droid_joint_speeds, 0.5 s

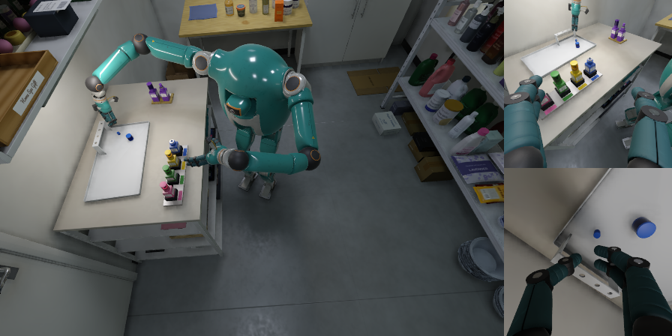R joints 49 102 -51 77 98 -66 -88, 431 -669 951, 19 -17 -97, 18 97 -13, 18, tips 0 -18 145, 12 17 146, -12 16 146. L joints 71 47 -34 96 -62 70 -140, 459 -6 1097, -16 -87 -47, -97 22 -8, 126, tips 0 75 145, 12 -74 147, -12 -74 147. Torso joints 466. Base. Camera 853 464 1874, -45 -27 -85, -44 89 -5

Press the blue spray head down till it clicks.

[0.31, -0.35, -0.11, -0.68, 0.16, -0.50, 0.80, 0.86, 0.000, 0.000, 0.000, 0.000, 0.000, 0.000, 0.000, 0.000, 0.000, 0.00, 0.00, 0.00, 0.00, 0.00, 0.00, 0.00, 0.00, 0.000, 0.000, 0.000, 0.000, 0.000, 0.000, 0.000, 0.000, 0.000, 0.000, 0.000, 0.000, 0.000]
